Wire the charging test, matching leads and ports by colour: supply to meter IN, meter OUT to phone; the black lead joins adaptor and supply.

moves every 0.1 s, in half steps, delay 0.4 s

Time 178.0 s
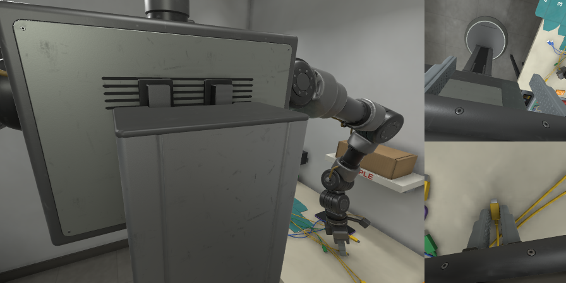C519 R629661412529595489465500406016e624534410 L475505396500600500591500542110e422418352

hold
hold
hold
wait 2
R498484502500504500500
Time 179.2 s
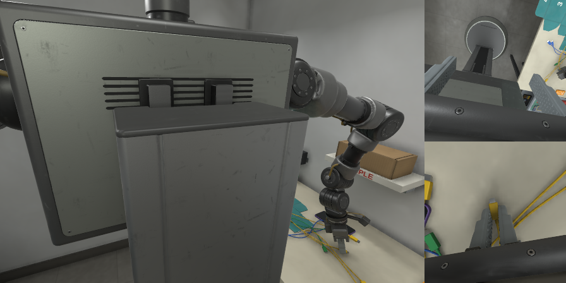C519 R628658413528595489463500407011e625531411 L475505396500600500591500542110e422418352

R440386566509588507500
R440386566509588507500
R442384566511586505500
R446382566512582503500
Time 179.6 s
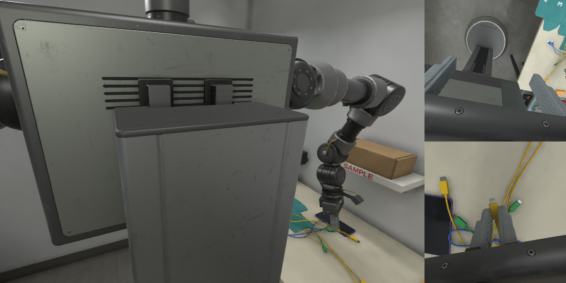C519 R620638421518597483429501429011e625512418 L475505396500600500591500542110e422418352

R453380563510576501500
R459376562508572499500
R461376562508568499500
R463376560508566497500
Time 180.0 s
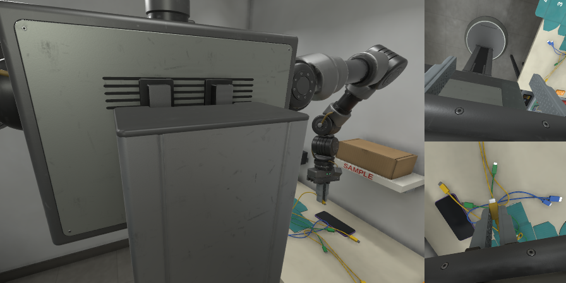C519 R609616434503599484402500481011e622492420 L475505396500600500591500542110e422418352

R463376560508566497500
R465374561508566497500
R464376556506566497500
R462374550500566500500
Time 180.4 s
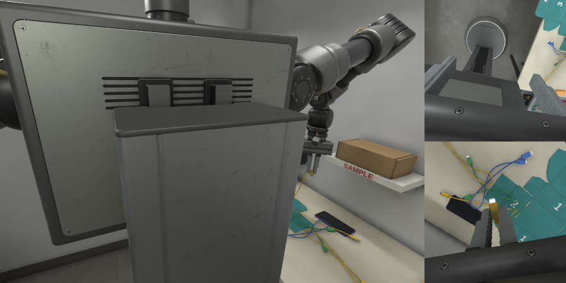C519 R600592446497599490405500530011e619475416 L475505396500600500591500542110e422418352

R461372540493564507500
R460368530490562517500e468444480
R457364521489562523500
R456362517491562527500
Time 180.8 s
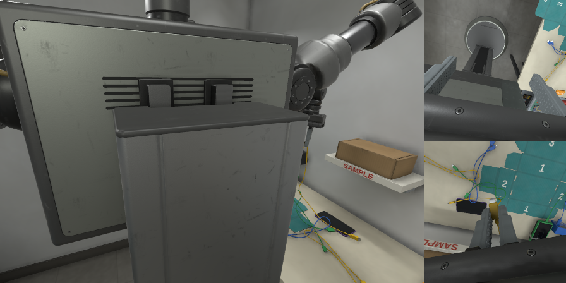C519 R593567458497600497427500568011e615461412 L475505396500600500591500542110e422418352

R454364517493560527500
R448374512495558526500
R437394505498556522500
R415426489499552512500
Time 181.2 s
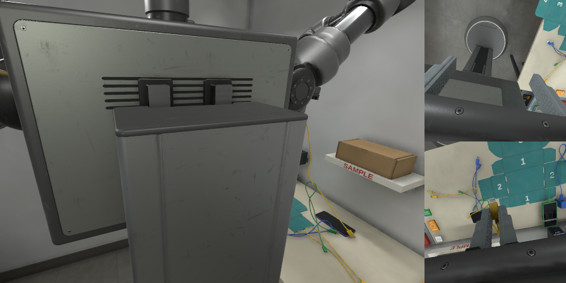C519 R585541464487599495462500592011e609450408 L475505396500600500591500542110e422418352

R397460470498548502500
R384482457499544494500
R384492455499540492500
R404498461497530494500
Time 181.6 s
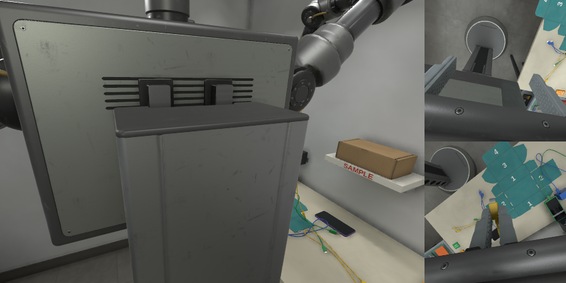C519 R575516466470595501501500600011e608446401 L475505396500600500591500542110e422418352

R435500473496520496500
R467502486498510500500
hold
hold
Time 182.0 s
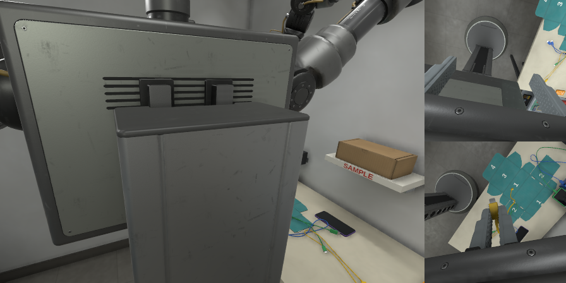C519 R554511459474596509531499595011e609446398 L475505396500600500591500542110e422418352

hold
hold
hold
hold
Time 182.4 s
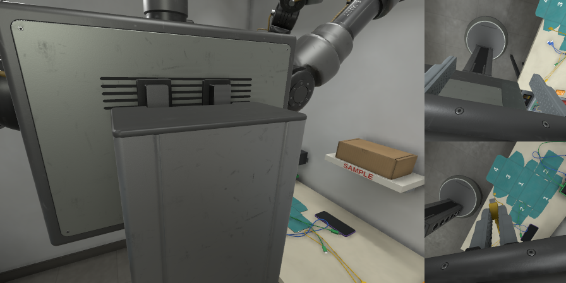C519 R545511456476597510540500592011e606444399 L474505396500600500591500542110e422418352

hold
hold
hold
hold
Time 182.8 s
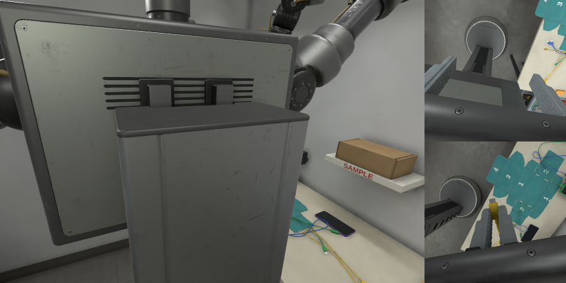C519 R546511456476596510540500592011e606444400 L475505396500600500591500542110e422418352

hold
hold
hold
hold
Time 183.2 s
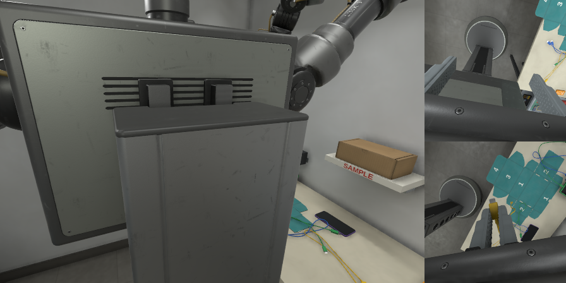C519 R546511456476596510540500592011e606444400 L475505396500600500591500542110e422418352

hold
hold
hold
hold
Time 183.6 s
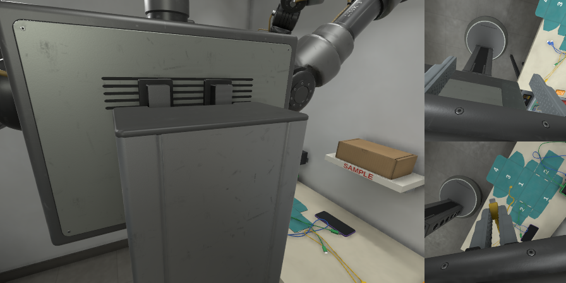C519 R546511456476596510540500592011e606444400 L475505396500600500591500542110e422418352

hold
hold
hold
hold
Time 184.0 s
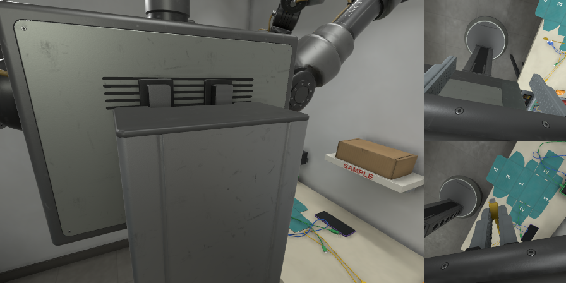C519 R546511456476596510540500592011e606444400 L475505396500600500591500542110e422418352

hold
hold
hold
hold
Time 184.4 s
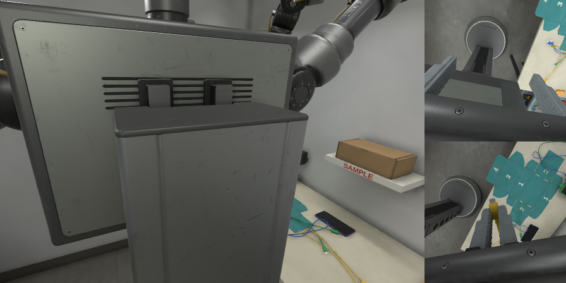C519 R546511456476596510540500592011e606444400 L475505396500600500591500542110e422418352

hold
hold
hold
hold
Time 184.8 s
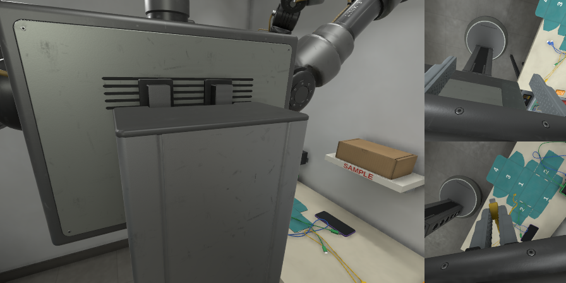C519 R546511456476596510540500592011e606444400 L475505396500600500591500542110e422418352

hold
hold
hold
hold
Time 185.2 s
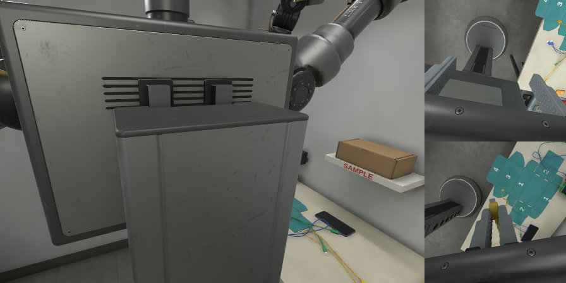C519 R546511456476596510540500592011e606444400 L475505396500600500591500542110e422418352

hold
hold
hold
hold
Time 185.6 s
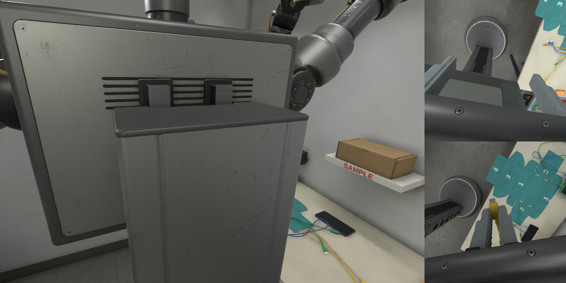C519 R546511456476596510540500592011e606444400 L475505396500600500591500542110e422418352

hold
hold
hold
hold
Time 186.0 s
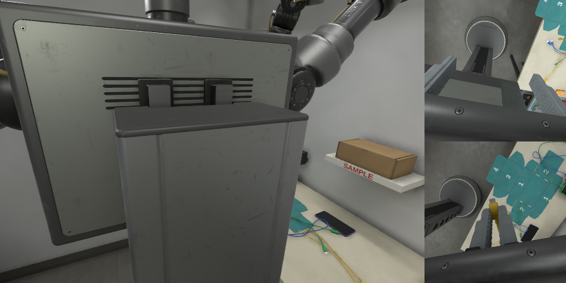C519 R546511456476596510540500592011e606444400 L475505396500600500591500542110e422418352

hold
B503500500
B508500500
B515500500
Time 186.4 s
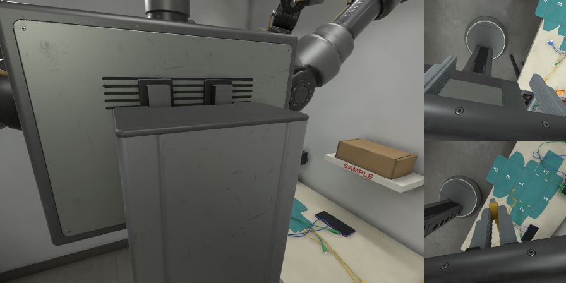C519 R546511456476596510540500592011e606444400 L475505396500600500591500542110e422418352

B522500500
B528500500
B533500500
B539500501
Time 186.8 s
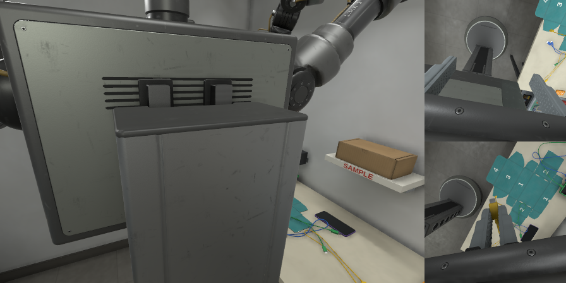C519 R546511456476596511540500592011e606444401 L474505397500600500591500542110e421418354

B544500501
B550500501
B554500500
B558500500
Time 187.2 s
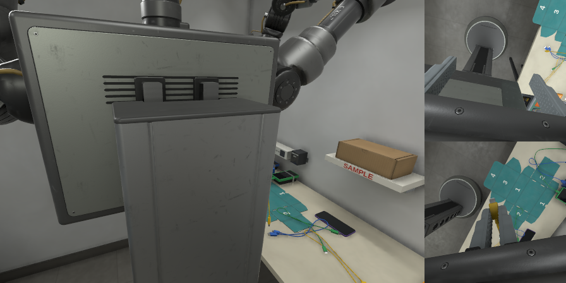C519 R541511467476596510540500592011e601444411 L470505407500600500591500542110e416418364

R498500504 B562500501
B566500501
B568500501
B571500500
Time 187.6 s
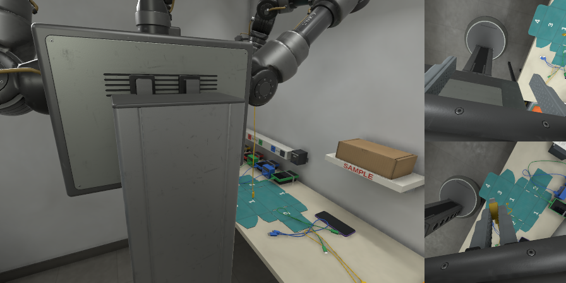C519 R532511485476596510540500592011e592444430 L461505425500600500591500542110e408418382

B573500501
B575500501
B576500501
B576500500
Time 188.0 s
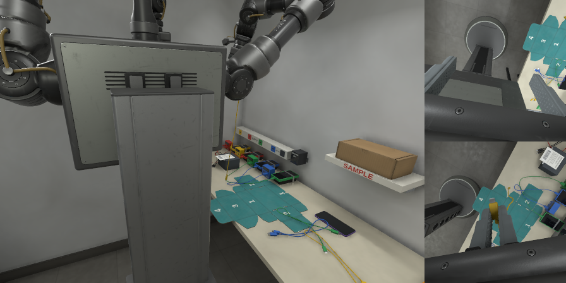C519 R520511510476596510540500592011e580444455 L449505451500600500590500543110e396418407

B576500500
B574500501
B574500501
B571500501
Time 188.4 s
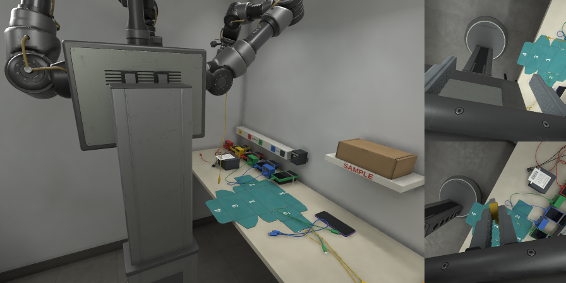C519 R506511539476596510540500592011e567444483 L435505479500600500590500543110e383418435

B570500501
B567500501
B563500500
B560500500
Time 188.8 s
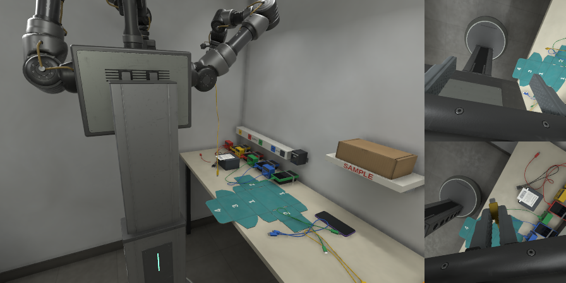C519 R492511568476597510539500592011e553444512 L422505508500600500590500543110e369418464

B555500501
B552500501
B546500500
B541500500
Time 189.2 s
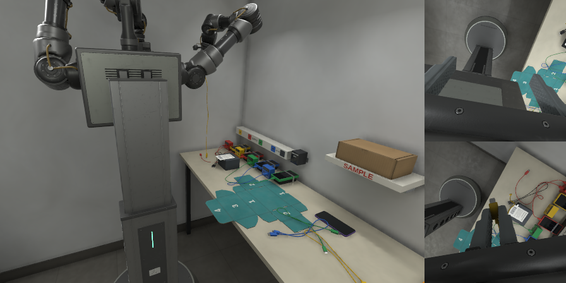C519 R480511594476597510539500592011e541444538 L409505534500600500590500543110e356418489

B535500500
B529500501
B523500500
B518500500
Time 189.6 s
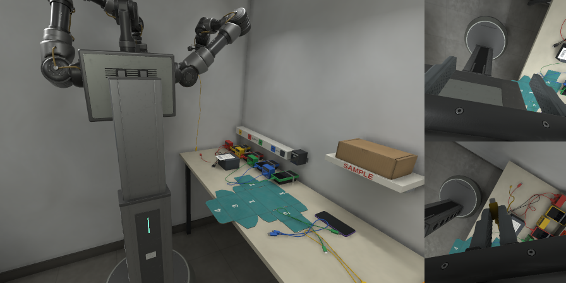C519 R470511614476597510539500592011e531444558 L399505554500600500590500543110e347418509

B511500500
B505500500
hold
hold
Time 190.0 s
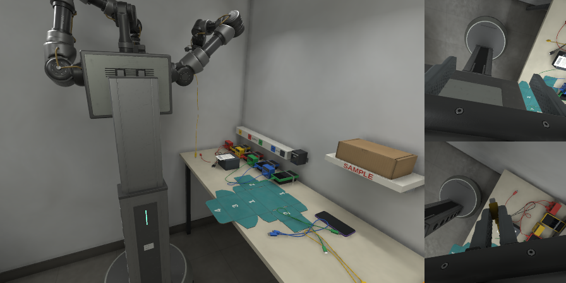C519 R464511626476597510539500592011e525444570 L394505566500600500590500543110e341418521

hold
hold
hold
hold
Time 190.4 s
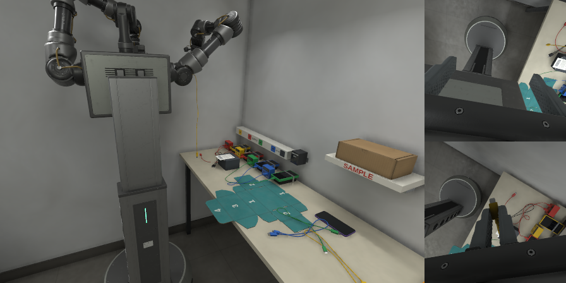C519 R463511628476597510539500592011e524444573 L392505568500600500590500543110e340418524

hold
hold
hold
hold
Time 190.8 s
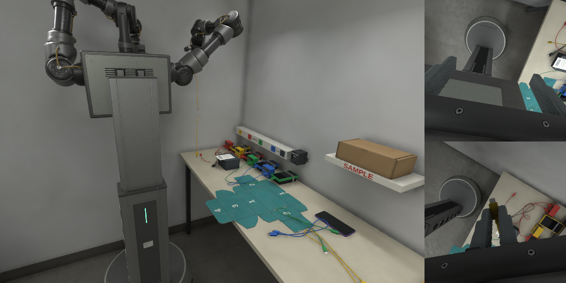C519 R463511628476596510539500592011e524444573 L393505568500600500590500543110e340418523

hold
hold
hold
hold
